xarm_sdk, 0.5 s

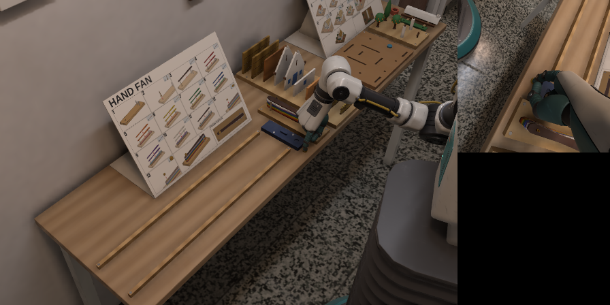R 379 -352 819, -5 -43 -90, 46 79 -40, 0, tips 33 78 94, 28 109 122, 5 40 64, -10 37 59, -22 37 54. Base. Camera 232 780 1866, 25 -65 -72, -94 -35 0
arm.set_servo_cartesian([379.1, -351.8, 818.7, -156.0, 9.2, 154.1])
arm.set_gripper_position(0)
arm.move_thumb(33.0, 78.0, 94.4)
arm.move_index(28.2, 109.3, 121.5)
arm.move_middle(5.4, 40.2, 64.3)
arm.move_ring(-9.6, 37.2, 58.6)
arm.move_little(-22.1, 37.4, 54.4)
base.move(0.0, 0.0, 0.0)

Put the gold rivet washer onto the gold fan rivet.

arm.set_servo_cartesian([385.2, -332.7, 816.6, -155.5, 9.1, 154.1])
arm.move_thumb(33.0, 78.0, 95.0)
arm.move_index(29.4, 113.9, 120.4)
arm.move_middle(5.4, 39.9, 65.2)
arm.move_ring(-9.9, 37.1, 59.3)
arm.move_little(-22.2, 37.2, 55.1)
base.move(0.1, 0.0, 0.0)
